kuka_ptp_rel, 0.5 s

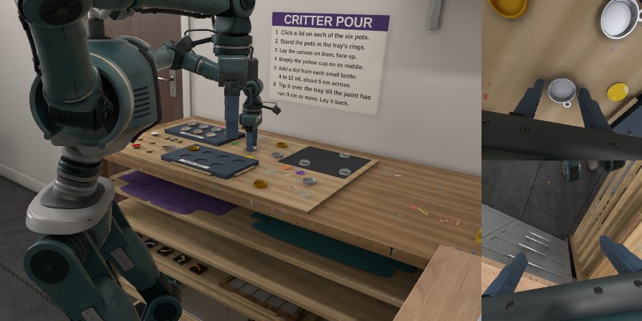R joints -10 129 34 122 -48 85 -135, 325 -261 302, 0 0 -100, 0 100 0, 110. L joints 100 75 -118 94 -89 71 0, 423 452 29, 0 -1 -100, -32 -95 1, 53. Torso joints 412. Base. Camera 300 -1020 500, 5 94 -34, 100 -5 2

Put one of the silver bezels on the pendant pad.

L: PTP_REL {A1 0.33, A2 0.17, A3 0.27, A4 0.18, A5 0.02, A6 0.60, A7 0.02}
L: GRIP(35.9)
